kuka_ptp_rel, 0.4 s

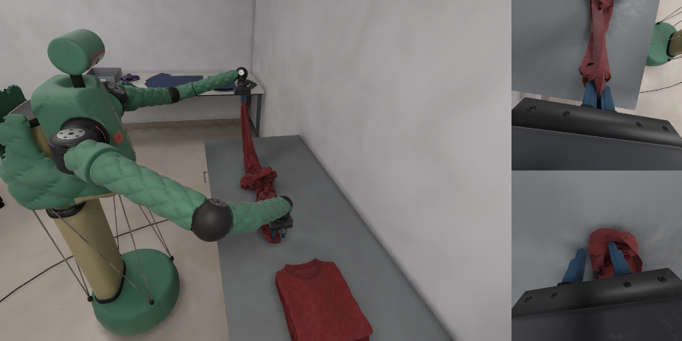R joints 86 42 -118 87 88 -59 -49, 830 -297 816, 0 1 -100, -100 -8 0, 40. L joints 52 60 -31 77 95 -104 101, 809 613 1131, 0 -48 -88, -100 0 0, 3. Torso joints 781. Base. Camera 488 -1086 1814, 20 79 -58, 98 -21 5

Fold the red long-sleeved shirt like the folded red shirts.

R: PTP_REL {A1 -0.21, A2 -0.12, A3 0.06, A4 -0.22, A5 0.11, A6 -0.03, A7 -0.15}
R: GRIP(25.4)
L: PTP_REL {A1 0.07, A2 -0.08, A3 -0.05, A4 -0.11, A5 -0.06, A6 -0.03, A7 -0.02}
L: GRIP(4.4)
